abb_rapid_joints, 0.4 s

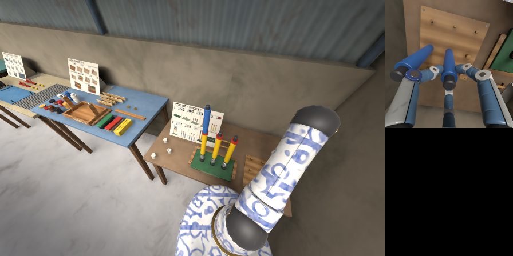R joints 38 45 -10 102 12 35 -107, 392 -336 170, 0 0 -100, 61 79 0, 29, tips 0 -21 147, 20 12 148, -20 11 147. Torso joints 575. Base. Camera 18 153 917, 66 2 -75, 2 -100 0
MoveAbsJ [37.7,45.0,-10.0,101.6,12.3,34.6,-107.2], vmax, fine, tool0;
g_MoveTo 28.7;
Set_thumb [0.0,-21.3,147.2];
Set_index [19.8,11.8,147.5];
Set_middle [-19.6,11.4,147.1];
Set_torso [575.0];
Set_base [0.0,0.0,0.0];

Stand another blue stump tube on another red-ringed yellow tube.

MoveAbsJ [37.3,42.9,-10.4,101.9,11.8,36.2,-106.7], vmax, fine, tool0;
g_MoveTo 10.9;
Set_thumb [0.0,-4.3,138.6];
Set_index [-1.6,-0.5,134.8];
Set_middle [1.0,-0.2,135.6];
Set_base [0.1,0.1,0.0];
